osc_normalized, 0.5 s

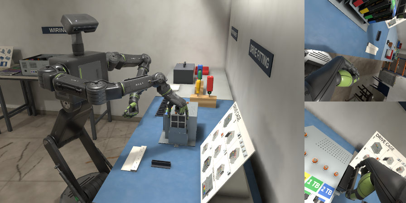R 600 102 166, -1 0 -100, 94 35 -1, 52, tips 15 2 124, 15 93 127, 6 45 63, -10 42 56, -22 42 51. L 257 97 112, -1 -100 4, -53 5 85, 0, tips 15 -44 124, 21 -54 126, 4 -51 125, -13 -51 121, -28 -53 109. Base. Camera 1088 -865 676, -52 77 -37, 84 55 -3

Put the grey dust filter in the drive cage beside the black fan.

[0.001, 0.001, -0.129, 0.000, 0.000, 0.000, 0.23, 0.000, 0.000, 0.000, 0.000, 0.000, 0.000, 0.000, 0.000, 0.000, 0.000, 0.000, 0.000, 0.000, 0.000, 0.000, 0.000, 0.000, 0.000, 0.000, 0.000, 0.000, 1.00, 0.000, 0.000, 0.000, 0.000, 0.000, 0.000, 0.000, 0.000, 0.000, 0.000, 0.000, 0.000, 0.000, 0.000, 0.000, 0.000, 0.000, 0.000]
